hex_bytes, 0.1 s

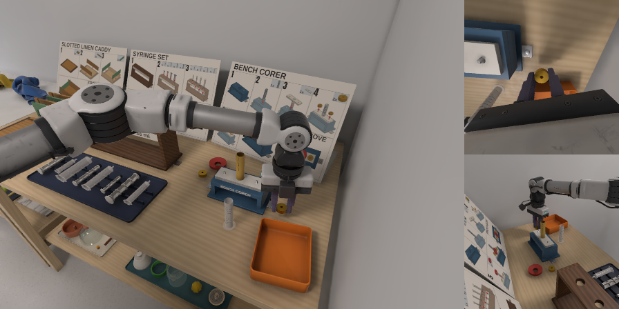R 119 483 421, 1 100 0, 99 -1 -11, 26. Base. Camera 529, -1 60 80, 100 1 0

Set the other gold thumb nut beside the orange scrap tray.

7F980286B8017FE87BD13800800800
